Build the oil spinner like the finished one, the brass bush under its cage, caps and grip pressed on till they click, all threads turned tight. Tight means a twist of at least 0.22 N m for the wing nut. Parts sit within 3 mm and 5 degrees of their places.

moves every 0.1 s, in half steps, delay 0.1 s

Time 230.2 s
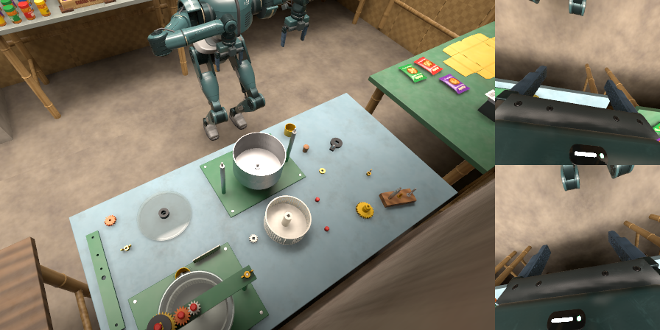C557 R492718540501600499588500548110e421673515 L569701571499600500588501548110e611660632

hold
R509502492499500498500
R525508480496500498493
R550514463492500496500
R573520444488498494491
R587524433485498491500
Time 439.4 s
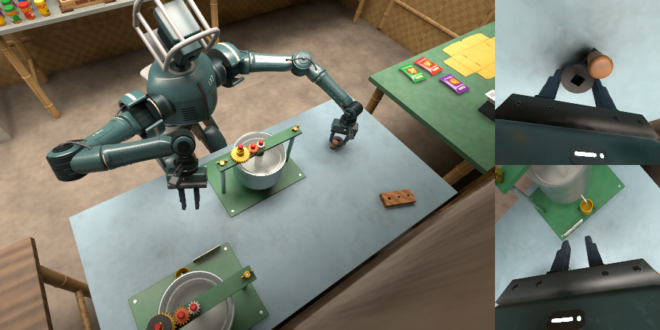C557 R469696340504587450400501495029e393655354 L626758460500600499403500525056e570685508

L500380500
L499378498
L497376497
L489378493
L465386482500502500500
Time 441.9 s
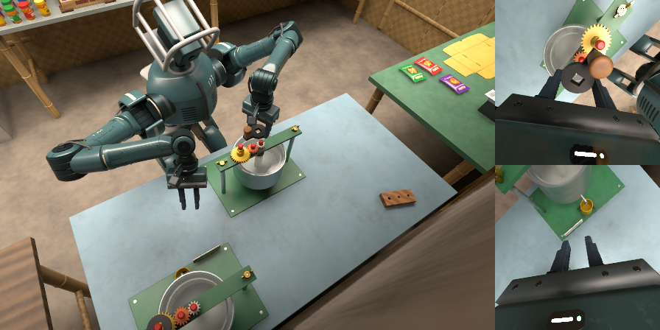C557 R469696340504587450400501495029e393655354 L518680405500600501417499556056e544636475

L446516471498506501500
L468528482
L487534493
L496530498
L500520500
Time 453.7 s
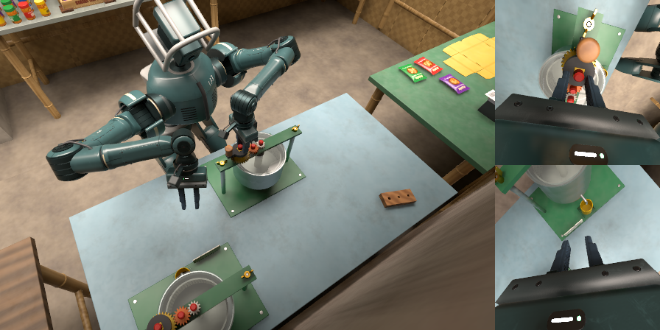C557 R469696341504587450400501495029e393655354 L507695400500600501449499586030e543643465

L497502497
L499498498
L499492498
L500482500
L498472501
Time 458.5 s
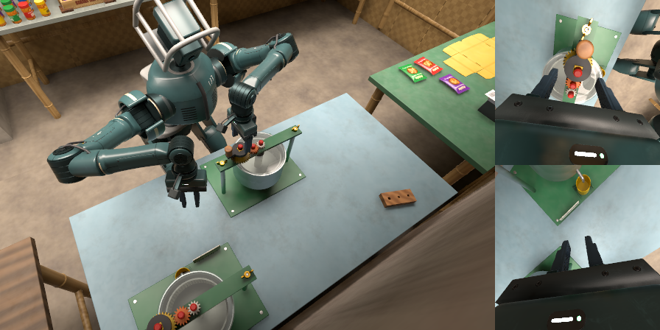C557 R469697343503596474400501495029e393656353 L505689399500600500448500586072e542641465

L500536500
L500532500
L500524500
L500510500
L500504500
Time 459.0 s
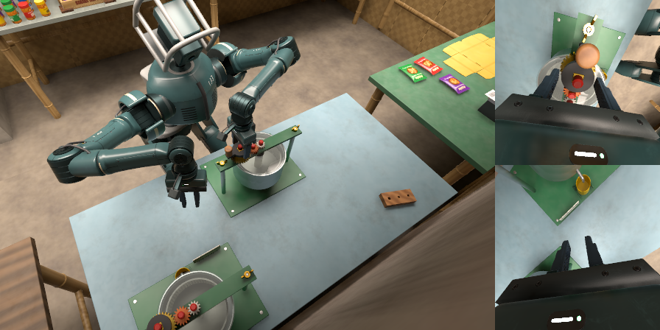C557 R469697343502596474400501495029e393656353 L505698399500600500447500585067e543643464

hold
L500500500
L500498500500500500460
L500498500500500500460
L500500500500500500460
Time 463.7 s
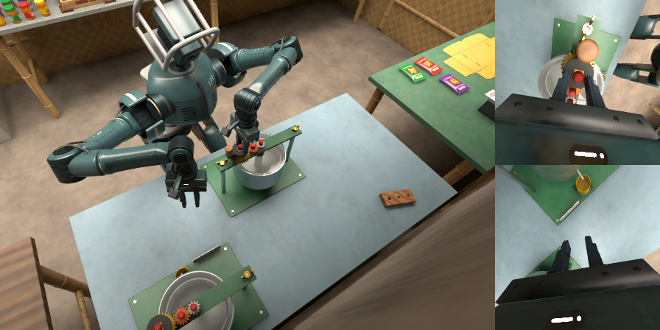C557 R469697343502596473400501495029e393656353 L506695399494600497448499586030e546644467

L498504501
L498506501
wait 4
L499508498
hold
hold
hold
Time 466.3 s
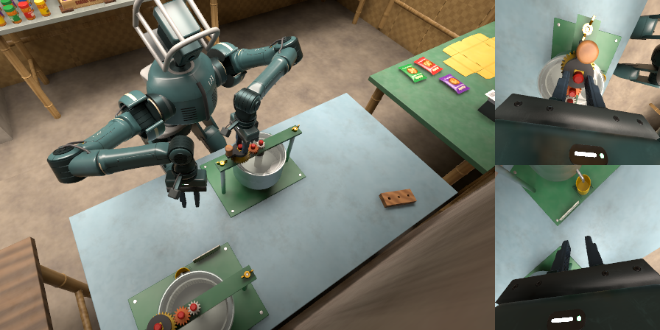C557 R469696343502596473400501495029e393656353 L506695399494600497448500585030e546644467

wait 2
L496504498
hold
L496504498
L496504498
hold
L496504498
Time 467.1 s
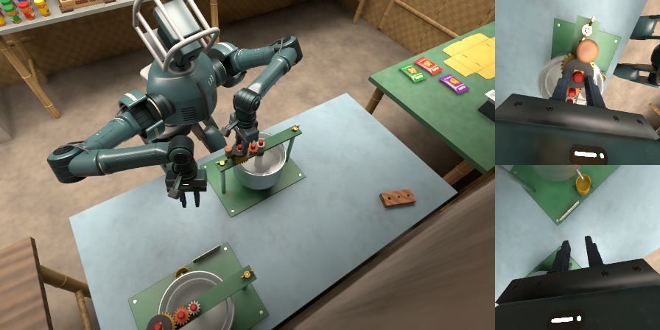C557 R469696343502596473400501495029e393656353 L506695399494600497448500585030e546644467

hold
hold
hold
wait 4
L500506500
hold
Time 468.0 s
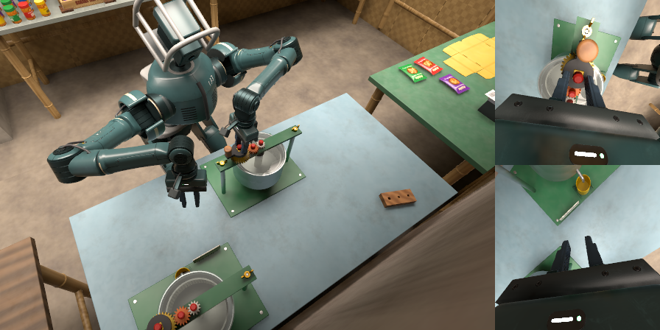C557 R469696343502596473400501495029e393656353 L505695399494600497448500585030e546644466

L500506500
L500506500
hold
hold
hold
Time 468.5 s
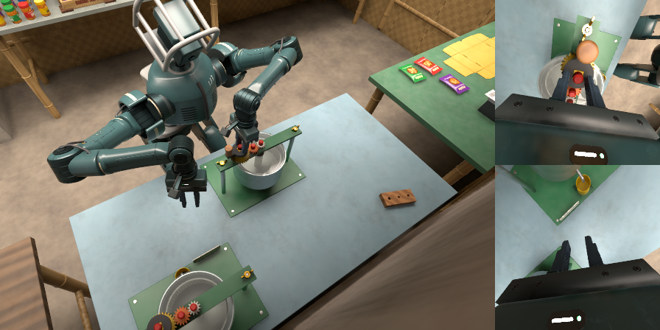C557 R469696343502596473400501495029e393656353 L506695399494600497448500585030e546645467

hold
hold
L499504498
hold
L500502500
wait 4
L499500498
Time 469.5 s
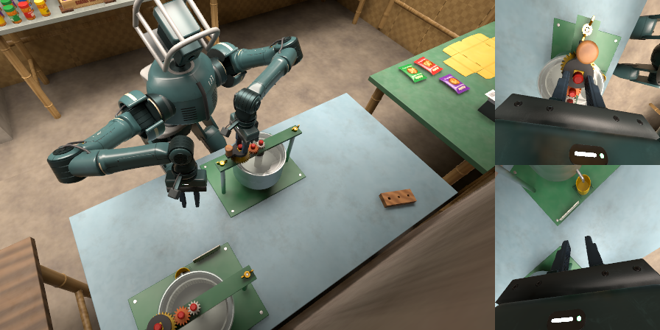C557 R469696343502596473400501495029e393656353 L506695399494600497448499586030e546645467

hold
hold
L500500500
hold
L500498500
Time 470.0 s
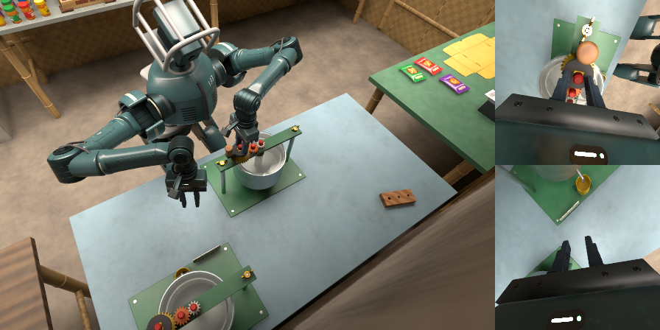C557 R469696343502596473400501495029e393656353 L506695399493600497448499586030e546645467

hold
L500498500
L500498500
L500496500
hold
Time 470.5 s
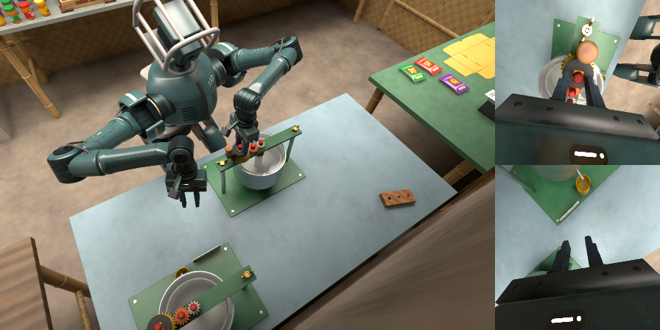C557 R469696343502596473400501495029e393656353 L506694399493600497448499586030e546644467

hold
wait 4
L500482500
L501462502e489480506
L505438509
L509422518
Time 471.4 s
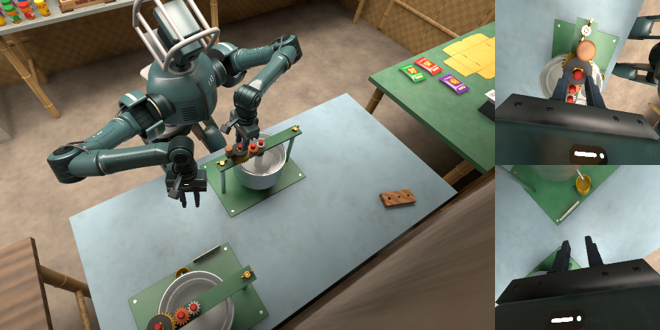C557 R469696343502596474400501495029e393656353 L506690399493600497448499586030e545642467

L523416538
L534420555
L535430559
L530438553
L523454538
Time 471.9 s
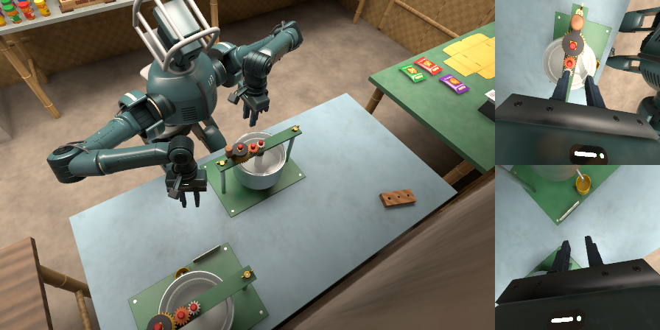C557 R469697343502596474400501495029e393656353 L512669410493600496449500586030e546636478

L514472524
L506488511
hold
hold
hold
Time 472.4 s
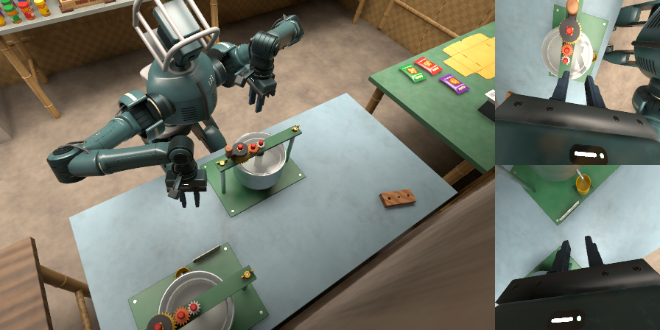C557 R469697343502596474400501495029e393656353 L516661416493600497449500586030e547635483

hold
hold
hold
hold
hold
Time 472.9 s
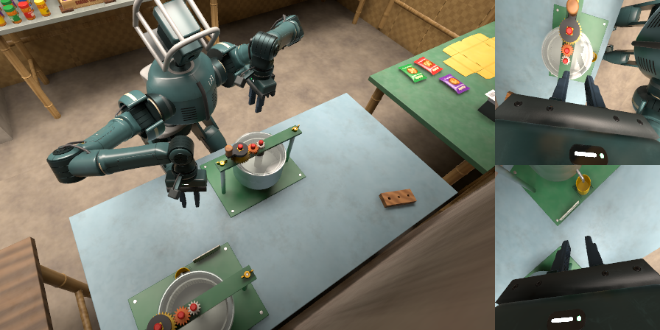C557 R469697343502596473400501495029e393656353 L516661416493600497449499586030e547635483

hold
hold
hold
hold
hold
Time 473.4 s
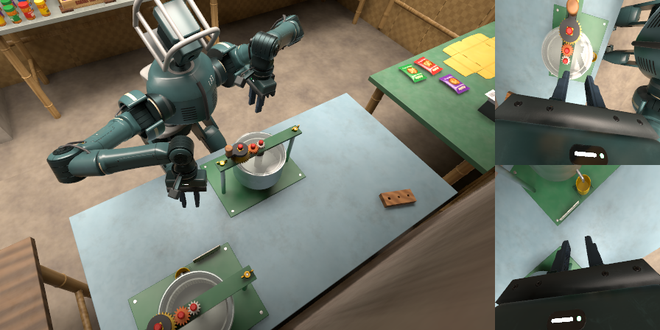C557 R469697343502596473400501495029e393656353 L516662416493600497449499586030e547635483

done
